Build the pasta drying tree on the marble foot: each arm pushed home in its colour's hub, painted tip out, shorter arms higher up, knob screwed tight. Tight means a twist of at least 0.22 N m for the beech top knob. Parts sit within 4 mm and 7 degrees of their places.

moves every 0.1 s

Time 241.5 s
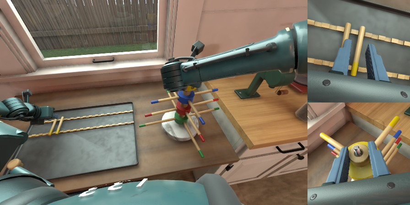C545 R537578364541549577588499453030e570514287 L379637360491585552599500517025e375540275 E521545

L500500500
hold
R499502500500500501516 L501501501
L502510501
L504520502
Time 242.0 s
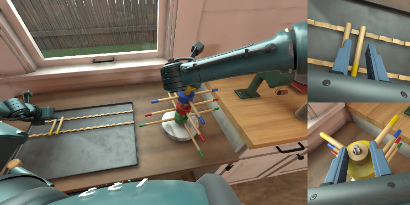C545 R537579364541549577588500453039e569514287 L379638360491585552599500517025e375541277 E521545

L504527502
R500500501 L504528502
L502523501
L501517500
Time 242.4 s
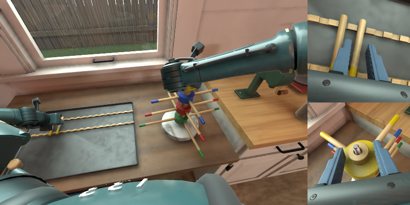C545 R537579364540550577588500453046e570514287 L381650361491585552599500516025e379544286 E521545

L500510500
L500504500
L500501500
hold
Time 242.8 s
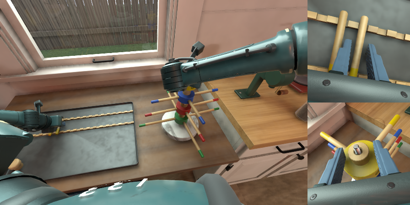C545 R537579364540550577589500453046e570514287 L381653361491585552599500517025e380545288 E521545

hold
L500500500500501500475
hold
L499500500500500500500
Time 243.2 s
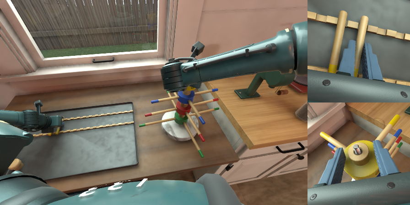C545 R537579364540550577588500453046e570514287 L381653361492585552599500516011e380545288 E521545

hold
hold
hold
R500500500500496500500 L501490500
R499500500500491500500 L502479500
